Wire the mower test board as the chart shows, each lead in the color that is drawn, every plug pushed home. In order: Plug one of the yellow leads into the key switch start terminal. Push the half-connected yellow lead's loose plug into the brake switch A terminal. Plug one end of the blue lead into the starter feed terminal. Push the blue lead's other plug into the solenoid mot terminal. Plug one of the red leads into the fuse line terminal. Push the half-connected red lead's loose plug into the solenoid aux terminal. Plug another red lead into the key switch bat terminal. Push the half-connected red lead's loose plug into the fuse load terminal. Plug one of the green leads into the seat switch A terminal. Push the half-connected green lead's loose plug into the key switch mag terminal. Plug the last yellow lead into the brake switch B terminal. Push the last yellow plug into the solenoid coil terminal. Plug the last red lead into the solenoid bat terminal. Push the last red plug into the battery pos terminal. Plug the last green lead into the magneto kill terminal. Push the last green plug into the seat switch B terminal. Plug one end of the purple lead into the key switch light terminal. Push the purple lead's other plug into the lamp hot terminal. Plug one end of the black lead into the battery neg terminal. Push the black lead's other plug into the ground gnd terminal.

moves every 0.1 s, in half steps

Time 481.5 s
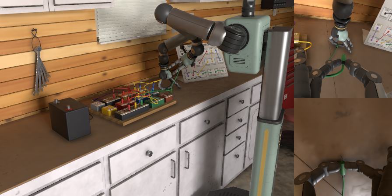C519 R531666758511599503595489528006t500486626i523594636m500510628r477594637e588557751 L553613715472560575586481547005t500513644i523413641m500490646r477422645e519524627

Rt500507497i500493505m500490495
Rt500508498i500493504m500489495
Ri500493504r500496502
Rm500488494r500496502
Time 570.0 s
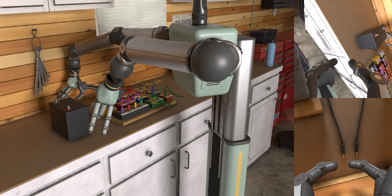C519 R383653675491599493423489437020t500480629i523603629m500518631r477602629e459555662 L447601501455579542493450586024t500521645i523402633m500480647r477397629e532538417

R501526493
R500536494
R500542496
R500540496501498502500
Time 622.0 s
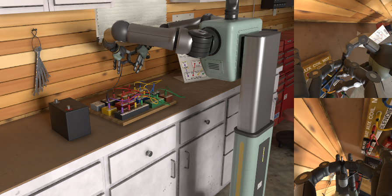C519 R467608720427566483556544429005t500487628i523577645m500510629r477585643e596544732 L464601716539561569573434517000t500509643i523407637m500492644r477408638e468541593

Lt500481490i500505504m500530482r500504503
Lt500480489i500506504m500530481r500506503
Li500503502r500503502
Lt500482491i500499499m500527484r500499500
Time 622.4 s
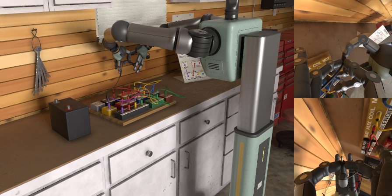C519 R467608720427566483556544429005t500487628i523577645m500510629r477585642e596544732 L464601716539561569573434517000t500510643i523414642m500492644r477412641e468541593

Lt500493496m500514493r500492495
Lt500505501i500489492m500496501r500492494
Lt500509501i500483487m500490502
Lt500510501m500488502
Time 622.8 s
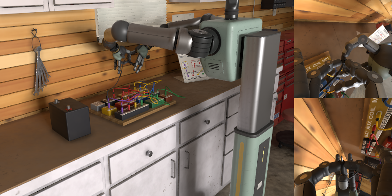C519 R467608720427566483556544429005t500487628i523577645m500510629r477585642e596544732 L464601716539561569573433517007t500514644i523407637m500489645r477406637e468541593

Lt500509501i500490492m500489502r500496497
Lt500504501m500496501
Lt500501500r500496497
Lt500499500m500502500r500496496
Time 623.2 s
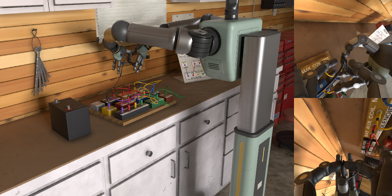C519 R467608719427566483556544429005t500487628i523577645m500510629r477585642e596544732 L465601716540561569573433517023t500521645i523398630m500480647r477403634e468541593

Lr500496496
hold
L504500500
Lm500502500r500494495
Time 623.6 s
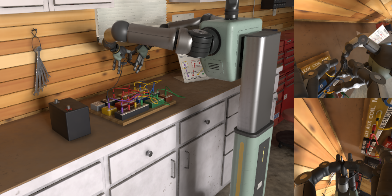C519 R467608719427566483556544429005t500487628i523577645m500510629r477585642e596544732 L465601716540561569573433517021t500520645i523398629m500482647r477403634e468541593

Lt500496499i500501501m500507498r500495496
Lt500499500i500500499m500501500r500495495
Lt500496500m500503500
Lt500496501m500503501
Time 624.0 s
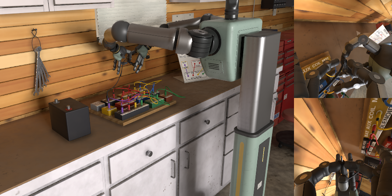C519 R467608719427566483556544429005t500487628i523577645m500510629r477585642e596544732 L465601716540561569573433517015t500518645i523400632m500485646r477401632e468541593

Lt500496500
Lt500495500m500505500
Lt500495500m500501500
Lt500499500m500503499
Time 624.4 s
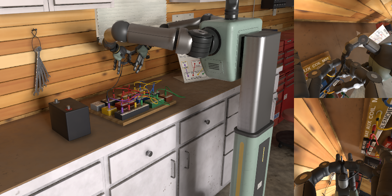C519 R467608719427566483556544429005t500487628i523577645m500510629r477585642e596544732 L465601716540561569573433517009t500514645i523402633m500487647r477402633e468541593

Lt500491496i500497498m500517493r500497498
Lt500482490i500501500m500530483r500501500
Lt500476487i500504503m500536477r500504503
Lt500477487i500506505r500506505
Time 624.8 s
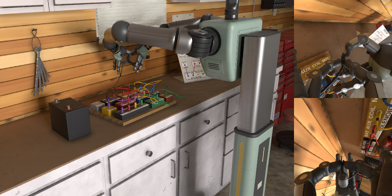C519 R467607719427566483556544429005t500487628i523577645m500510629r477586642e596544732 L465601716540561569573433517005t500512644i523403634m500489646r477403634e468541593

Li500506505m500536477r500507505
Li500507505r500507505
Lr500506504
Lr500506504
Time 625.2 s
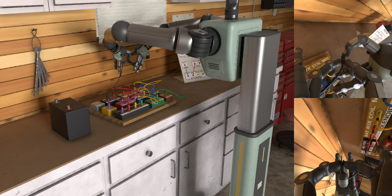C519 R467608719427566483556544429005t500487628i523577645m500510629r477586642e596544732 L465601716540561569573433517005t500512644i523411640m500489646r477411640e468541593

Rt500505498m500489493r500502498 Li500504502r500505503
Rt500502499m500496498r500501500 Li500504502
Rt500499500m500501500 Li500505503
Rr500501499 Li500505503r500502501
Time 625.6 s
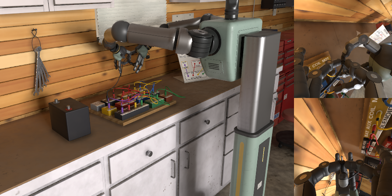C519 R467607719427566483556544429007t500486628i523577645m500511630r477585642e596544732 L465602716539561569573433517005t500512644i523415642m500489646r477416642e468541593

Rt500499500m500501500
Rt500499500m500501500r500499501
Rt500496500i500503499m500504500r500500501 Lt500478488i500501500r500502501
Rt500494500i500510495m500507500r500507496
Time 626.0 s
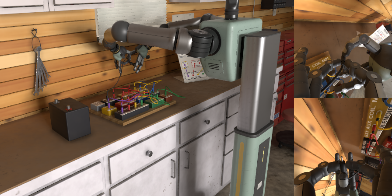C519 R467608719427566483556544429012t500484628i523579644m500513630r477586642e596544732 L465601716540561569573433517005t500512644i523419644m500489646r477417643e468541593

Rt500494500i500514493r500508494
Rt500497500i500514492m500504501r500513490 Li500502501r500502501
Ri500512492
Ri500511492r500509493
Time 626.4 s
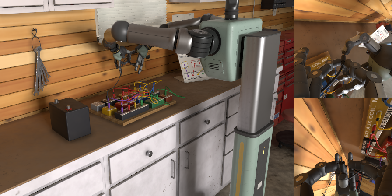C519 R467608719427566483556544429021t500480628i523595635m500518630r477594637e596544732 L465601716540561569573433517005t500512644i523420645m500489646r477419644e468541593

Rt500501501i500509493
R504496498
R506494500 L501498497
R512492502r500504497 L495500487497492503500
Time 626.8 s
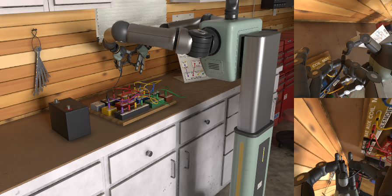C519 R467607720427566483556544429020t500480629i523602630m500518630r477596635e596544732 L464602716539561569573434518005t500512644i523421645m500489646r477419644e468541593

R513488501i500501499 L487506473494482507500
R517484500r500504497 L474510452490468508500
R518482501r500504496 L461516430484456509500
R520482502r500504496 L447520412480448508500
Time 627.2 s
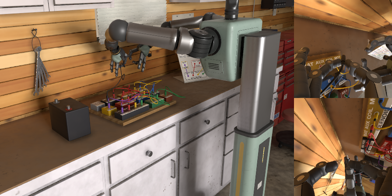C519 R470604720427566483556544429020t500481629i523602629m500518630r477600632e599543733 L456605704516569570568441543005t500512644i523421645m500489646r477419644e467539581

R520480501 L437526405474446506500
R522476506 L431528401468446502500e504476468
R525472507 L431528401464450495500
R529470512 L431526405455456490500
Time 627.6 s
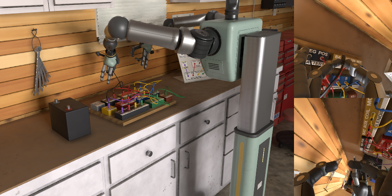C519 R475599721427566483556544429020t500481629i523602629m500518630r477603629e603540735 L440612682492584553544455578005t500512644i523421645m500489646r477419644e467535572

R531472518 L430526408448458484500
R530476520 L436524416443462482500
R525480520e517488504 L444524426440466481500
R520486518e512488502 L457528442448472484500
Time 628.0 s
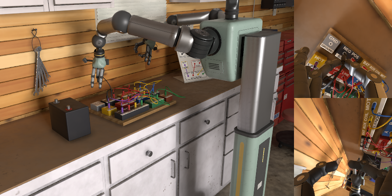C519 R480594726427566483556544429020t500481629i523602629m500518630r477603629e609537737 L425618663495599512515489598005t500512644i523421645m500489646r477419644e470530589

R515490511 L470532458461480488500
R510494503 L482542473473488492500
L492552486483494496500
L501556491
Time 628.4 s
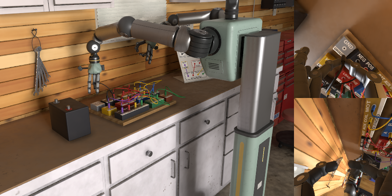C519 R481594727427566483556544429020t500481629i523602629m500518630r477603629e611536737 L421629658500600494507506600005t500512644i523421645m500489646r477419644e474538609

L505552496
L505538496
L504522498
L504510498
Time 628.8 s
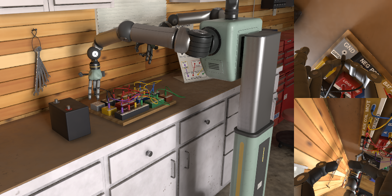C519 R481593727427566483556544429020t500481629i523602629m500518630r477603629e611536737 L421637658500600494507506600005t500512644i523421645m500489646r477419644e474543610

hold
hold
hold
hold
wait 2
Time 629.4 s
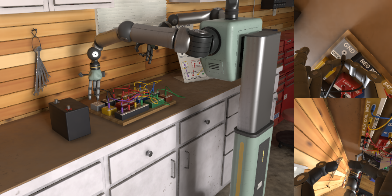C519 R481594727427566483556544429020t500481629i523602629m500518630r477603629e611536737 L421637658500600494507506600005t500512644i523421645m500489646r477419644e474543610

L505498496
hold
hold
hold
L506500498
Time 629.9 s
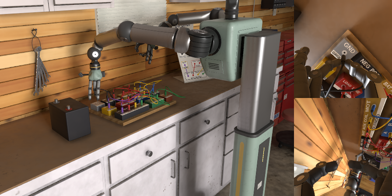C519 R481594727427566483556544429020t500481629i523602629m500518630r477603629e611536737 L421637658500600494507506600005t500512644i523421645m500489646r477419644e474543610

L506504498
L504506498
L504508498499500503500
L506508500
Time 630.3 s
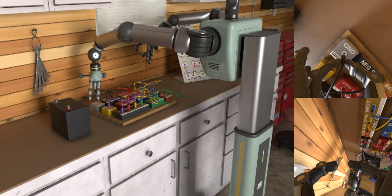C519 R481594727427566483556544429020t500481629i523602629m500518630r477603629e611536737 L422639658499600494507506600005t500512644i523421645m500489646r477419644e474544610

L506508498
L503508497
L503510497
L504510498
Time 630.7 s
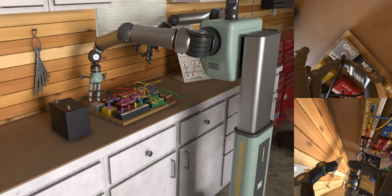C519 R481594727427566483556544429020t500481629i523602629m500518630r477603629e611536737 L422641658499600494507506600005t500512644i523421645m500489646r477419644e474545610

L504510498
L505512496
L505512496
L503514497
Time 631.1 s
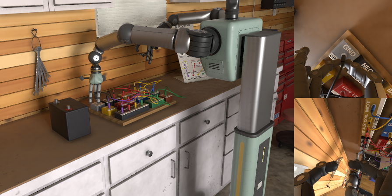C519 R482593727427566483556544429020t500481629i523602629m500518630r477603629e611536737 L422642658498600494507506600005t500512644i523421645m500489646r477419644e474546611

L503516497
L503516497
L503516497e503526512
hold
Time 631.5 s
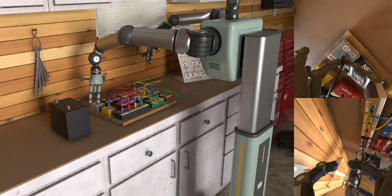C519 R482594727427566483556544429020t500481629i523602629m500518630r477603629e611536737 L421644658498600494507506600005t500511644i523421645m500489646r477419644e474548611

L505510496
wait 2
L505506496t500489495m500520490
L505504496t500499500m500501500
L505500496t500501500m500499500
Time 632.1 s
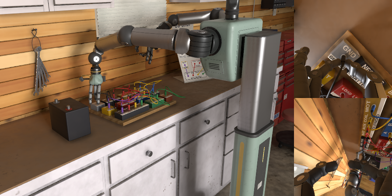C519 R481594727427566483556544429020t500481629i523602629m500518630r477603629e611536737 L421644658498600494507506600006t500512644i523421645m500488646r477419644e474548611

L505498496
L503496497t500501500
L498492496m500500499
L492484497503500501500t500504500i500498499m500496500r500499499
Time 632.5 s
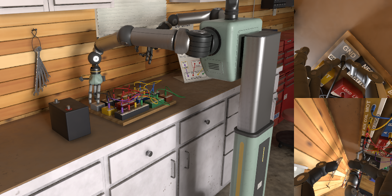C519 R481594727427566483556544429020t500481629i523602629m500518630r477603629e611536737 L421643658499600494507506600010t500514644i523421645m500487647r477419644e474548611

L487476499504500505500t500508500i500488493m500492500r500489493
L480464498508500510500i500486492m500493500r500486492
L475452497512500514500t500505501i500486492m500496500r500487491
L474438495516500517500i500487491r500488491
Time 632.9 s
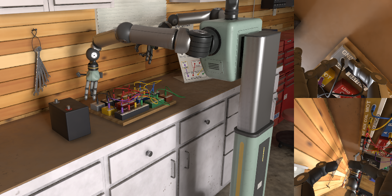C519 R481594727427566483556544429020t500481629i523602629m500518630r477603629e611536737 L416636658492600499507501600023t500521644i523408638m500480646r477406636e472543605

L475424497519500520500i500490492r500492493
L482422499518500518500r500491492
L489428500515500515500
L496446500509500511500i500498498r500496496
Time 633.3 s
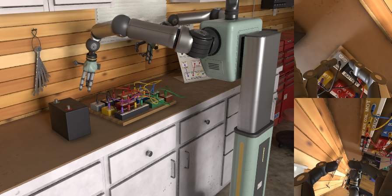C519 R481593726427566483556544429020t500481629i523602629m500518630r477603629e611536737 L411620658479597512508489599024t500522645i523399630m500480646r477401632e469534589

L498466501505500507500r500496496
L500482500
Lr500496496
hold
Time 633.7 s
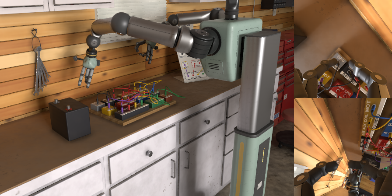C519 R481594727427566483556544429020t500481629i523602629m500518630r477603629e611536737 L410615658476596514508487599024t500522645i523398629m500480646r477401633e469532587

hold
R518498497 L513492490503500501500
R538498493 L524486479503500503500r500496496
R564496487 L539478463504500505500
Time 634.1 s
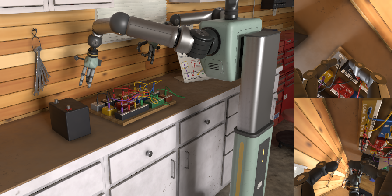C519 R486594726427566483556544429020t500481629i523602629m500518630r477603629e615536738 L413614655475595516508486599024t500522645i523398629m500480646r477402633e468531582

R588496483 L554470448507500506500
R608496480 L568464433509502507500r500496496
R623496478e607502508 L576460426510502509500e513500383
R626498476e615504501 L579460423512502508500e520508386
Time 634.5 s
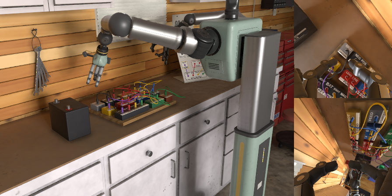C519 R507593722426566483555544429020t500481629i523602629m500518630r477603629e636537741 L425607643469593522510480597024t500522645i523398629m500480646r477402633e470530557

R625500477e612512493 L577462425511502506500
R611502481e601514487 L568466433509502505500r500496496
R593502486 L556470442507500506500
R567502490 L540480460503500503500
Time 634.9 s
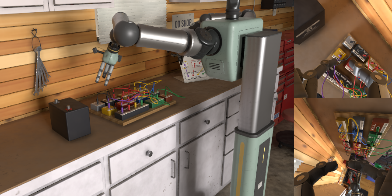C519 R533593717426565483555544429020t500481629i523602629m500518630r477603629e660540738 L441599627464588530512473595024t500522645i523398629m500480646r477402633e476536535

R543500493 L526486474503500501500
R520500496 L513492488r500496496
hold
R502498499
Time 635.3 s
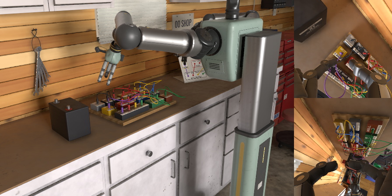C519 R537594717427566483556543429020t500481629i523602629m500518630r477603629e665541737 L443598625464588531512472595024t500522645i523398629m500480646r477402634e477539531

hold
L503498497r500496496
hold
R504498498
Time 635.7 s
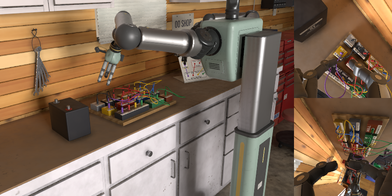C519 R537593717427566483556543429020t500481629i523602629m500518630r477603629e665541737 L443598625464588531512472595024t500522645i523398629m500480646r477403634e477539530

hold
Lr500496497
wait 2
Lr500496496
hold
Lr500496497
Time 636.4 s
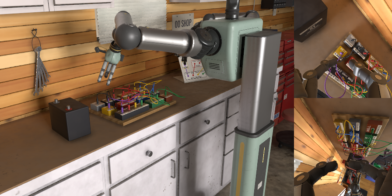C519 R537593717427566483556543429020t500481629i523602629m500518630r477603629e665541737 L443598625464588530512472595024t500522645i523398629m500480646r477400632e477539531

Lr500498498
Lr500496497
hold
Lr500499499
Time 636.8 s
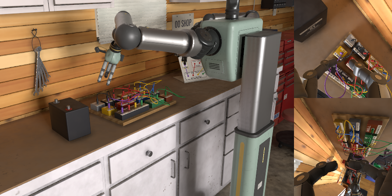C519 R537593717427566482556543429020t500481629i523602629m500518630r477603629e665541737 L443598625464588531512472595024t500522645i523398629m500480646r477397629e477539531

hold
Lr500499499
hold
hold
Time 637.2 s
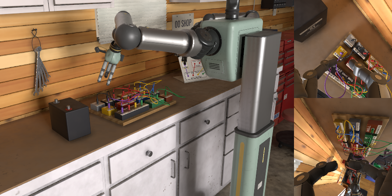C519 R537593717427566482556543429020t500481629i523602629m500518630r477603629e665541737 L443598625464588531512472595024t500522645i523398629m500480646r477399631e477539531

hold
hold
hold
hold
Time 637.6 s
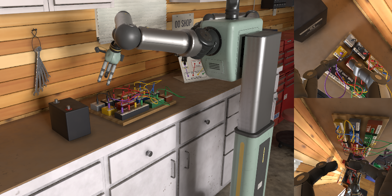C519 R537593717427566482556543429020t500481629i523602629m500518630r477603629e665541737 L443598625464588531512472595024t500522645i523398629m500480646r477399631e477539531

done
